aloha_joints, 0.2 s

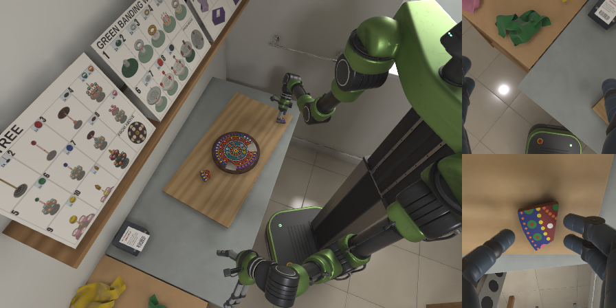R joints 89 14 62 22 -109 35, 124 -613 56, 0 0 -100, -54 -84 0, 49, tips 0 -33 146, 12 32 147, -12 33 147. L joints 15 12 125 48 -105 92, 575 259 436, 57 4 -82, 7 -100 0, 126, tips 0 75 145, 12 -74 147, -12 -74 147. Torso joints 812. Base. Camera 579 374 1357, -8 -51 -86, -99 15 0
[0.270, 0.205, 2.185, 0.832, -1.825, 1.610, 1.00, 0.000, 0.075, 0.145, 0.012, -0.074, 0.147, -0.012, -0.074, 0.147, 1.559, 0.245, 1.080, 0.384, -1.907, 0.603, 0.39, 0.000, -0.033, 0.146, 0.012, 0.032, 0.147, -0.012, 0.033, 0.147, 0.812, 0.000, 0.000, 0.000]

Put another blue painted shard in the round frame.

[0.270, 0.206, 2.185, 0.833, -1.826, 1.611, 1.00, 0.000, 0.075, 0.145, 0.012, -0.074, 0.147, -0.012, -0.074, 0.147, 1.560, 0.261, 1.015, 0.377, -1.862, 0.583, 0.32, 0.000, -0.029, 0.146, 0.012, 0.027, 0.147, -0.012, 0.028, 0.147, 0.812, 0.000, 0.000, 0.000]
